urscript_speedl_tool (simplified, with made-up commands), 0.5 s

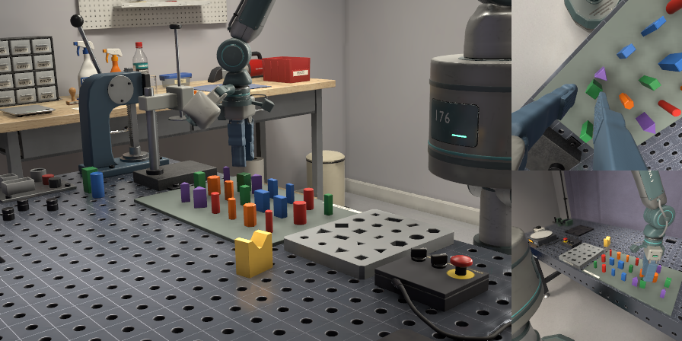R -50 341 1506, 1 100 0, -36 0 -93, 33. Base. Camera 425, -1 24 97, 100 4 0

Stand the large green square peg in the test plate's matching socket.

speedl(in_tool([0.001, 0.015, 0.002, 0.00, 0.00, 0.60]), a=5)
rq_move(162)
set_base([0.000, 0.000, 0.000])
